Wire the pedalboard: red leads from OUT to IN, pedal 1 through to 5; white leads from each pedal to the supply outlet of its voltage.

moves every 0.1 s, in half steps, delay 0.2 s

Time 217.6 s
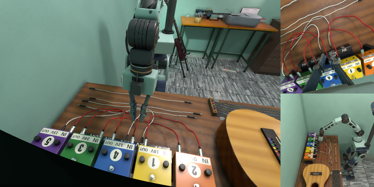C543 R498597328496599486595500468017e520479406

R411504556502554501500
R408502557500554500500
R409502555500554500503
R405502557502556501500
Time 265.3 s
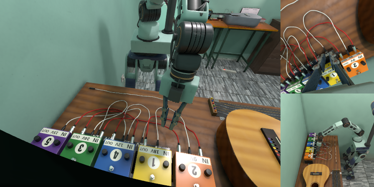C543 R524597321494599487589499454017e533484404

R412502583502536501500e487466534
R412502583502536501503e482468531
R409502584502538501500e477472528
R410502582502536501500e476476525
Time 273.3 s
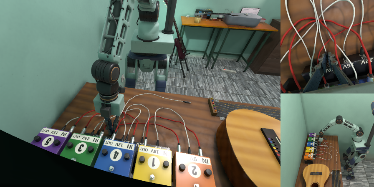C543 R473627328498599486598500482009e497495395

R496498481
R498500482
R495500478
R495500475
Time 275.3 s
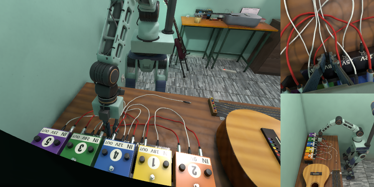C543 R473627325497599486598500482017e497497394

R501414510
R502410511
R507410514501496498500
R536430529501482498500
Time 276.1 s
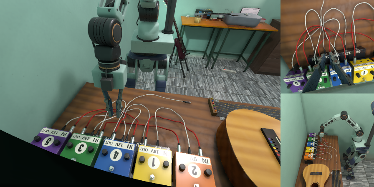C543 R480598333499599486600500496017e502476410

R613504562501446498503
R613502562501446498500
R611502561501446498500
R612504559503446499500
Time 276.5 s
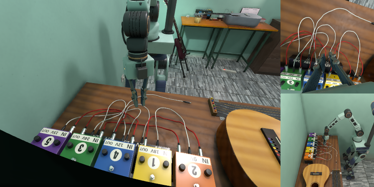C543 R504598346505599487593500536018e507468420

R611504561502446501500
R609502560500446500500
R611502564501446498500
R610506562501446498500
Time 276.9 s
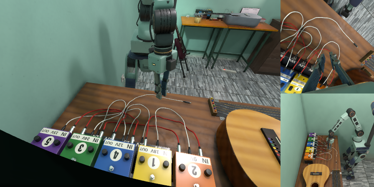C543 R528598360509599490571501570020e512464426

R610512558501446498500
R597532549503454499500
R584556540503464499500
R558574524501476498500
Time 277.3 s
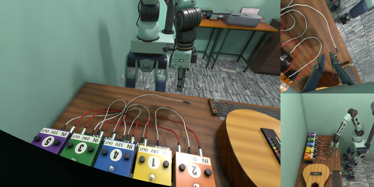C543 R552600373512599494537501593020e518463428

R536580511499488497500
R517564504
R507540500500500500500
R503520499
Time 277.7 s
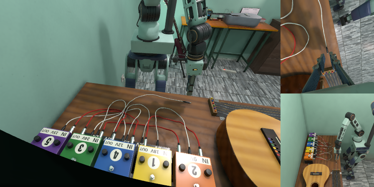C543 R566614380513599498518500598020e526471417

R501510498
R500504500
hold
hold
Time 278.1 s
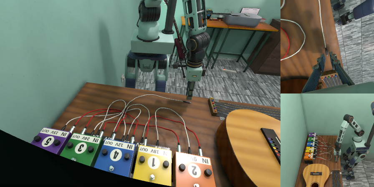C543 R567620380513599498517500598020e528475413

hold
R498514499500504500500
R497526498500510500497
R498534499500510500500
R498536499498508499500
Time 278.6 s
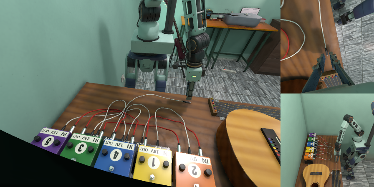C543 R567622380513599498519500598020e529475413

R501530498498506499500
R503522499
R501514498
R500506500500500500483
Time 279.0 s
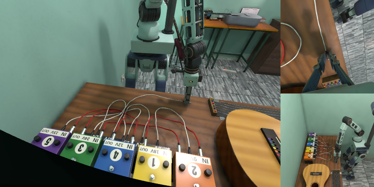C543 R567629379514599496525500597017e532480409

R500506500
hold
R498504496
hold
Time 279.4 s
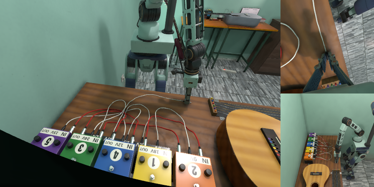C543 R567630380514599497525500597010e533481408

hold
R498500496
R494480494500504500500
R492454495500512500500
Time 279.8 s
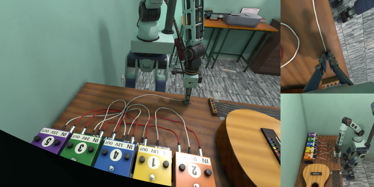C543 R567630380514599497525500597009e533481408

R489436488500528500500
R489432481500544500500
R486438474502552501500
R484442470500554500500
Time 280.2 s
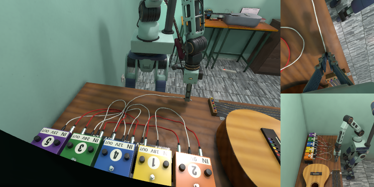C543 R565622378513599495536500593009e530475413

R481444464500556500500
R474448456500556500500
R459458442500554500500
R446470429500552500500e505502496
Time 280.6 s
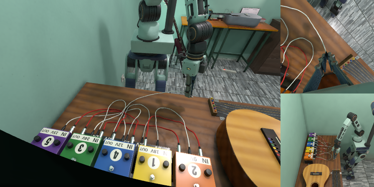C543 R562609371510599490570500571009e531468423

R433482416500548500500e503514478
R428494410500540500500
R421500405499536502500
R422500408497536501500
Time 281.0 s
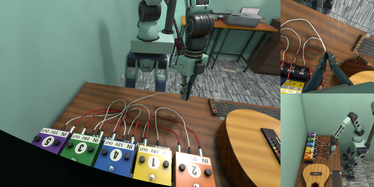C543 R551601356506599488592500538009e531468423

R423500406497538501500
R423500406497536501500
R423502406499536502500
R428506412499534502500
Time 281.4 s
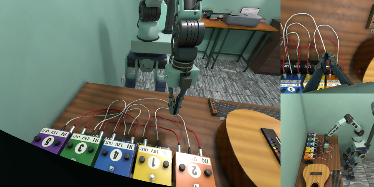C543 R534601336502599487599500510009e529476412

R446524426498526499500
R463538440497516501500
R481536459497508501500
R495522475
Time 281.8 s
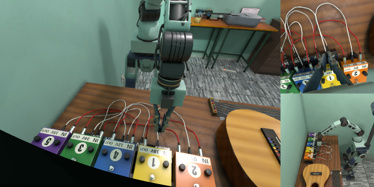C543 R519604317498599487599500486009e526488400

R499510487
R498502492
hold
hold
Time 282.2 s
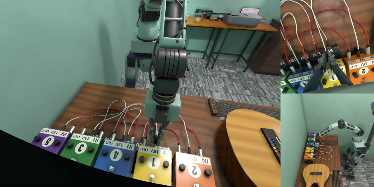C543 R516609310498599486598500482009e525495395

hold
hold
hold
R498502492
R498502482
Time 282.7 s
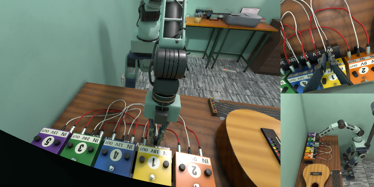C543 R516609310498599486598500483009e524495395

R497500479
R496498481
R497498479
R495500475
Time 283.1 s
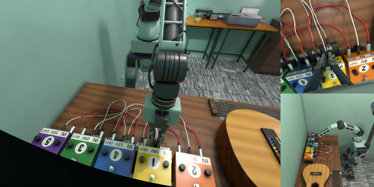C543 R516609307498599487598500483009e524498393

R495500471
R493500467
R495500471
hold
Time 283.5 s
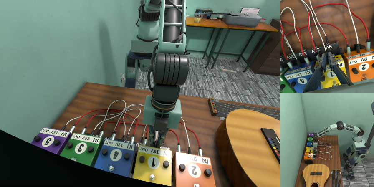C543 R516609305498599489598500483009e523501391

hold
R498502489
R501502503
R501502506
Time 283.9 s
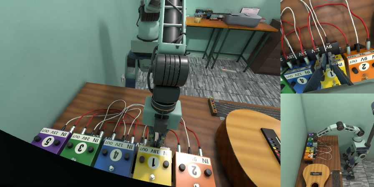C543 R516609305498599489598500483009e523503390

R501502503499500502510
R501500503500500500508
hold
hold
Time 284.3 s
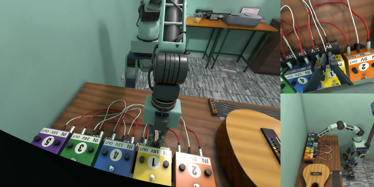C543 R516609305497599486598500483013e524499392

R500496500
R501480503
R500458507
R503436514
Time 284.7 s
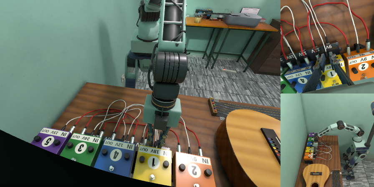C543 R516608305498599486598500483017e523498392

R502424523500500500508
R500426548
R501434572502500501516
R500442591
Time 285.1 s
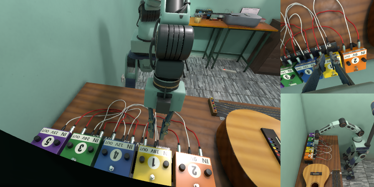C543 R516594309498599485598500483025e524490398

R500450603503500499515
R497456606
R499458607503500499514
R501458604
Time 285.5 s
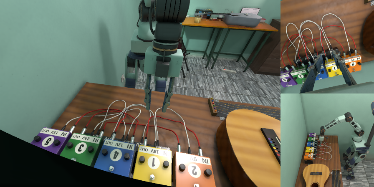C543 R516582330498599486599500483046e524473415

R499460597502500501508
R499470574
R499480552
R500492526
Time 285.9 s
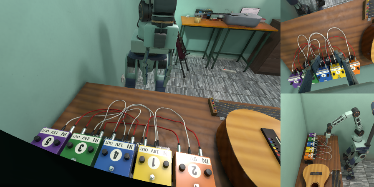C543 R516573352498599485599500483059e521460435

hold
hold
hold
hold
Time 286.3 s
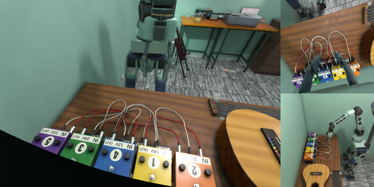C543 R516571357497599486599500483059e520457442

hold
hold
hold
hold
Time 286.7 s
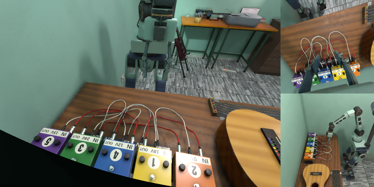C543 R516571357497599486599500483059e520457442

hold
hold
hold
hold
